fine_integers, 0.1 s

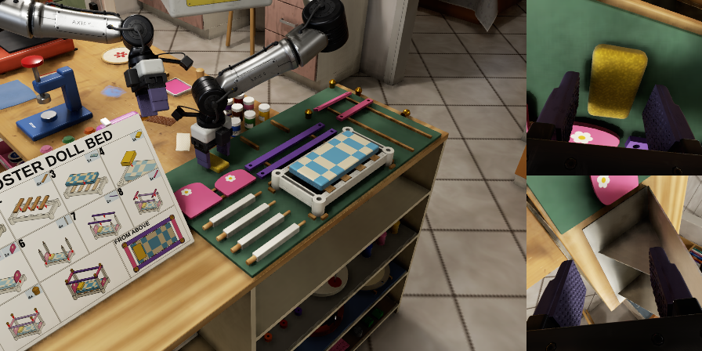R 409 -271 201, 61 0 -79, 76 29 58, 60. L 422 -142 43, 0 0 -100, -50 87 0, 60. Base. Camera 1442 -395 817, -73 28 -63, 35 94 1
40895,-27055,20071,15270,20610,5201,6000,42154,-14157,4252,8062,-30346,-38,5979,0,0,0

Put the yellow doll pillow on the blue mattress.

40925,-27037,20102,15268,20608,5212,6000,42088,-14169,2833,8067,-30366,-30,5979,-9,9,2
